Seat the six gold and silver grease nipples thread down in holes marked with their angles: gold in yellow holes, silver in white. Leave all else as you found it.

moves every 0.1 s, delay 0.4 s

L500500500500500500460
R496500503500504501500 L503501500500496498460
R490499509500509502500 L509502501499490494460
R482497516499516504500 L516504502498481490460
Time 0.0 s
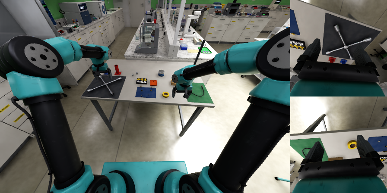C547 R562629376500600500400500497094 L419613407500600500400500497094

R475496523498523505500 L523506502497473485460
R468495529498528507500 L528507502495465482465
R463495533497533509500 L532507503492459479500
R460495536495535510500 L535507504489456477500
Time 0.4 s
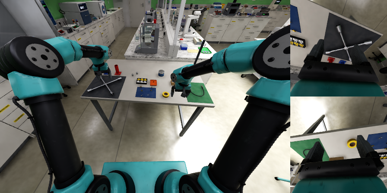C547 R559629378498600500400498507094 L421613407506600499401506486072

R458494538494535511500 L536507505486455477500
R457494538493535512500 L536507505483455477500
R457493538492534513500 L535507504480456477500
R457493538490533513500 L533507505478457477500
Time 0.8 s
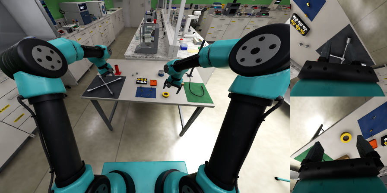C547 R544626391486599499414489550094 L434616408534594501428527436036

R458493539489532514500 L533506505477458477500
R461494536489528513500 L532506505475459476500
R468495529490522511500 L532506505474461476500
R475496521493516509500 L530507505473463476500
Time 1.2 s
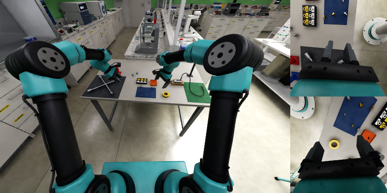C547 R525624408468595499454485587094 L450620411560579510493517402032

R483497516495511507500 L530507504472464476500
R490498509497506504500 L525505504475469479500
L520504504479475482500
L514503502485482487500
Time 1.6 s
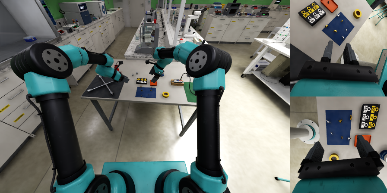C547 R511621420454589499489495599094 L462622413574564522544480413032

L510503501490488491500
L506501501494494495500
hold
hold
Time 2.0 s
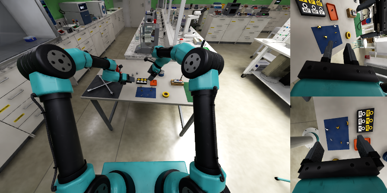C547 R506620425448585500500500600094 L474625415578550538562434459032

R500501500500500500460 L498500500500500499500
R498506498502495497460 L492501500498504498500
R495513496505487493460 L483501500496509498500
R492520493508480489460 L475501500495513497500
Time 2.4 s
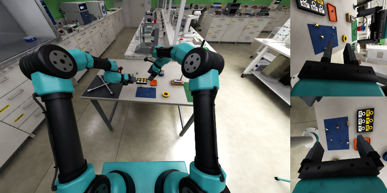C547 R506620425448585500500500600094 L476625415578548540561427469032

R491525491510474486460 L472501500494515497500
R489527490510471485460 L475501500495513498500
R489528490510469485468 L481501500496510498500
R489527491509468486500 L490501500497506499500
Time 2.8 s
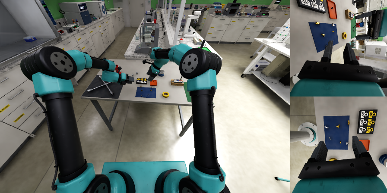C547 R505624423454589498487495599067 L471625415583547531556424466032

R490527491508467487500
R490526491507467487500 L500499500
R490525491507467488500
R490523492505471490500
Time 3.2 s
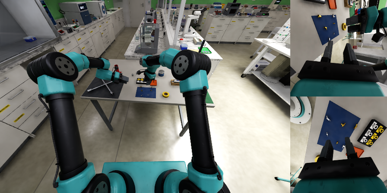C547 R500636419476597497444488582031 L461626415588546513547420463032

R492521493504477492500
R491521493502487495500
R490521493501496498500
R494514496
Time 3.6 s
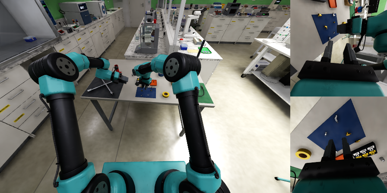C547 R496647415495600500410495544022 L461626415588546512547420463032

hold
R500500500
hold
R500501500
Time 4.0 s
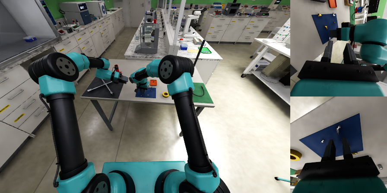C547 R492656412501600503404500528022 L461626415588546512547420463032

R500508500
R500514501
R500513501
R500509501
R500506500
R500506500
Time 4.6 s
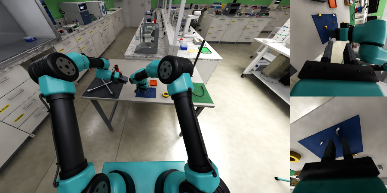C547 R492658412501600503404500529022 L461626415588546512547420463032

hold
hold
R500503499
R500502499
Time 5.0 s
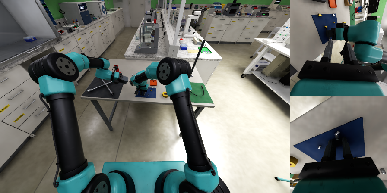C547 R492662413501600503404500529022 L461626415588546512547420463032

R500501499
R500500498500500500478
hold
hold
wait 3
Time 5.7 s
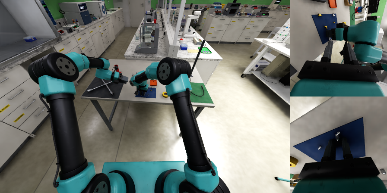C547 R492662412501600503404500529018 L461626415588546512547420463032

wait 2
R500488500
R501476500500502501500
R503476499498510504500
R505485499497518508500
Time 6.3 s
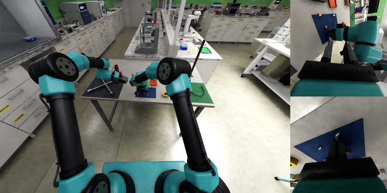C547 R492662412501600503404500529005 L461626415588546512547420463032

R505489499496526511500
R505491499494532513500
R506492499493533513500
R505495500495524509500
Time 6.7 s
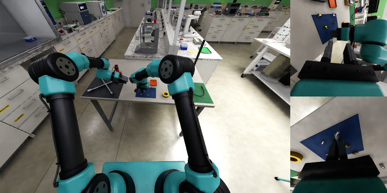C547 R492655412498600502406498535006 L461626415588546512547420463032

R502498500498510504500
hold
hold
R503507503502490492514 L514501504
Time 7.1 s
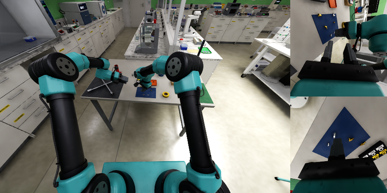C547 R495651412480598499432487572000 L461626415588546512547420463032

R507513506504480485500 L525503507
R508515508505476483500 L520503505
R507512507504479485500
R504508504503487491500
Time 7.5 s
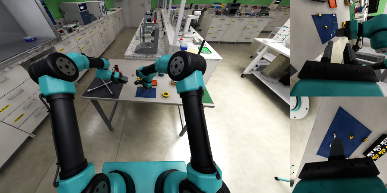C547 R495650412476597499440486578000 L461626415588546512547420463032

L500500500
hold
hold
R499487498500501500512 L493497498511503502500
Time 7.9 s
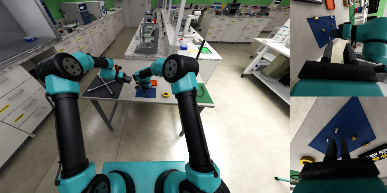C547 R498656415499600501417498556014 L468626417588546512547420463032

R497476496499505500500 L486495497522506503500
R494481494499517501500 L484494496525506504500
R492496492498529502500 L487496497522505503500
R490503490498534502500 L492496497514503502500
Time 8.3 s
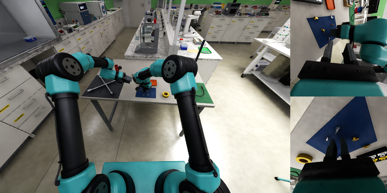C547 R499656415501600503415500552014 L468626417588546512547420463032

R491508491498531502500
R491514490498518501500
R491518490499506500500 L500500500500500500500
R494512494 L500500500
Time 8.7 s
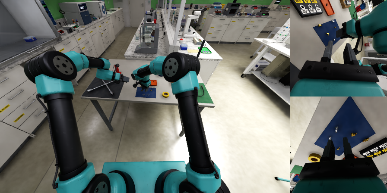C547 R496650412500600501430499572026 L462624416587545520546440435032

R498504498
hold
hold
R500507500500501500500
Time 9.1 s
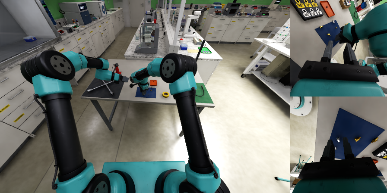C547 R492655408499600499454501589026 L462624415587545522546443432032

R500514500
R500513500
R500508500
R500506500
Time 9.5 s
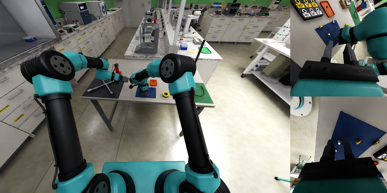C547 R492656408498600499454500589026 L462624415587545522546443432032

R500506500
R500504500
hold
hold
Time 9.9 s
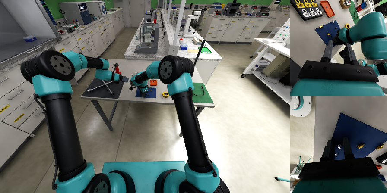C547 R492661407499600499455500589026 L462624415587545522546443432032

R500501500 L493499498
R500500500500500500496 L487498497
L490498498
R500500500500500501496 L497500499
hold
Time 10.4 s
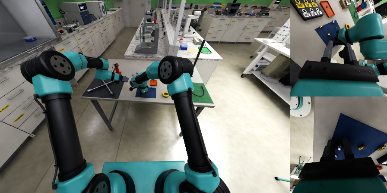C547 R492662407499600499455500589026 L462624415587545522546443432032

R500500500500500500496
hold
R500500500499500500496
hold
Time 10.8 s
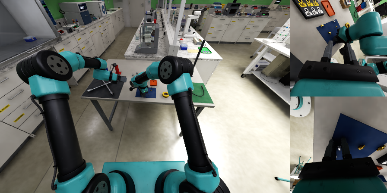C547 R492662407498600499455500589019 L458623414587545522546443432032

R500500500500500500497
hold
R499498500
R498491500
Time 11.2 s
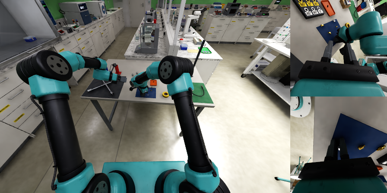C547 R492662407498600499455500589010 L458623414587545522546443432032

R494485500
R485488500
R478496500
R481503500
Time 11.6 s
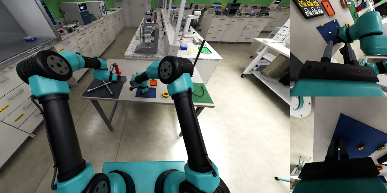C547 R492662407498600499455500589009 L458623414587545522546443432032

R489508500
R495511499
R498510500
R500506500
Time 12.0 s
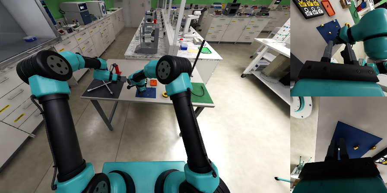C547 R486658407498600499455500589009 L458623414587545522546443432032

R500502500
hold
hold
R500500500500500500517 L493499498
